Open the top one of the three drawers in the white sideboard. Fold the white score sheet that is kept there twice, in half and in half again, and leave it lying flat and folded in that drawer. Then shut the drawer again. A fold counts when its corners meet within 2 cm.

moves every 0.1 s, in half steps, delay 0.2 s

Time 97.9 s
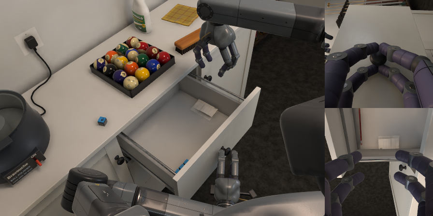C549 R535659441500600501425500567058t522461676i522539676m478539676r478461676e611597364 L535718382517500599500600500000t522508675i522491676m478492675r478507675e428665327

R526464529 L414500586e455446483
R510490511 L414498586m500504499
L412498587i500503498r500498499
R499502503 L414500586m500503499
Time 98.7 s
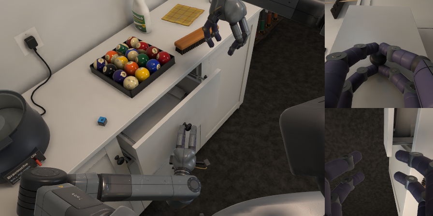C549 R541648448500600500426500567058t522461676i522539676m478539676r478461676e608595364 L502719413517500599500600500000t522507675i522491675m478492675r478507674e413648318

L453498547
L461498538m500502500
L466500534
L469500532
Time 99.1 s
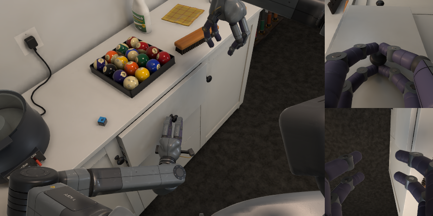C549 R541648449500600500426500567058t522461676i522539676m478539676r478461676e608595364 L491718422517500599500600500000t522507675i522491675m478492675r478507674e411645317

L478500523
L490498512m500501499r500499499
hold
Lr500500499
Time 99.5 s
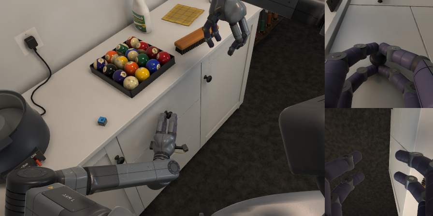C549 R541648449500600500426500567058t522461676i522539676m478539676r478461676e608595364 L487719426517500599500600500000t522507675i522491675m478492675r478507674e411645316

Lm500501500
hold
hold
R496502502 Lr500500501
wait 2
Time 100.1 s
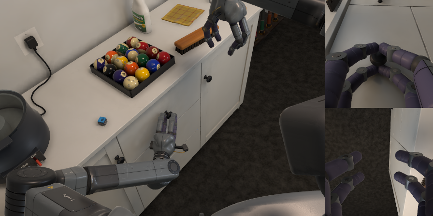C549 R541648449500600500426500567058t522461676i522539676m478539676r478461676e607595364 L487718426517500599500600500000t522507675i522491675m478492674r478508674e411645316

hold
R500500500 L486500491
L480500474
L479500452
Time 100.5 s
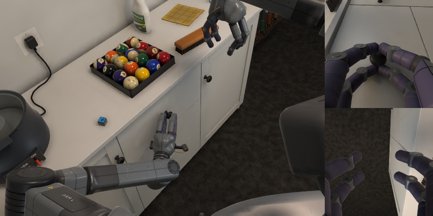C549 R541648449500600500426500567058t522461676i522539676m478539676r478461676e607595364 L486719425517500599500600500000t522507675i522491675m478491674r478508674e410645316

L489498436e481490467
L504500421t500501499i500501499m500499500r500501500e483494468
L517498416t500506500i500495501m500493501r500506501e488500472
R500500500 L530500414t500517500i500484501m500482501r500518501e492508477
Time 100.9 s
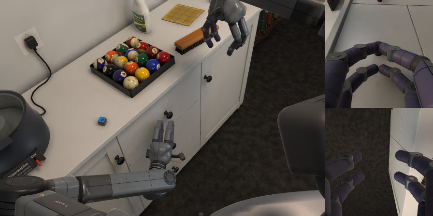C549 R541648449500600500426500567058t522461676i522539676m478539676r478461676e607596364 L484718413517500599500600500000t522508675i522491675m478491675r478509675e406643308

L536500418t500509501i500492501m500491501r500509501e498510488
L537500420t500511500i500488500m500489500r500512500e501512493
L536500427t500514500i500485500m500486500r500514500e502514495
L523500454t500521500i500478500m500479500r500521500e501510497
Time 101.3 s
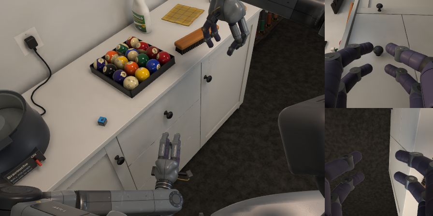C549 R541648449500600500426500567058t522461676i522539676m478539676r478461676e607595364 L492718394516500599500600500022t522521676i522480676m478478676r478522676e405644305

L508500485t500523500i500475500m500476500r500524500
Li500483500
Lt500508500m500491500r500509500
hold
